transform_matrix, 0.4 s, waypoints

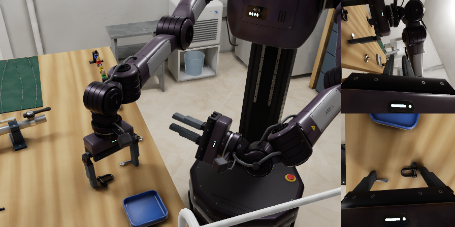R 728 -193 14, 3 8 -100, 91 -41 -1, 110. L 623 -76 137, -2 -99 14, -25 14 96, 19. Camera 1267 219 665, -73 -36 -58, -44 90 1
right matrix: 0.406 0.913 0.031 0.728 0.910 -0.407 0.083 -0.193 0.088 -0.005 -0.996 0.014; gripper: 0.110
left matrix: 0.968 -0.249 -0.019 0.623 0.016 0.138 -0.990 -0.076 0.249 0.959 0.137 0.137; gripper: 0.019

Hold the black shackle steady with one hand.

right matrix: 0.406 0.913 0.033 0.729 0.910 -0.407 0.082 -0.193 0.089 -0.003 -0.996 0.010
left matrix: 0.968 -0.249 -0.019 0.623 0.016 0.138 -0.990 -0.076 0.249 0.959 0.138 0.137
